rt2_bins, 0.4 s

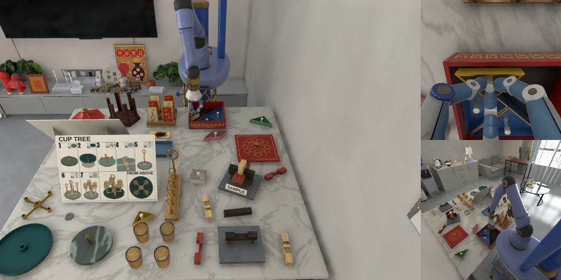R 395 -24 84, 0 -1 -100, -87 49 0, 9, tips 0 -15 146, 11 6 146, -9 5 146. Base. Camera 1782 50 1027, -77 1 -64, 1 100 0

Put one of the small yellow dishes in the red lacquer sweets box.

0 125 131 120 121 134 125 255 128 128 128 128 128 128 128 128 128 128 128 128
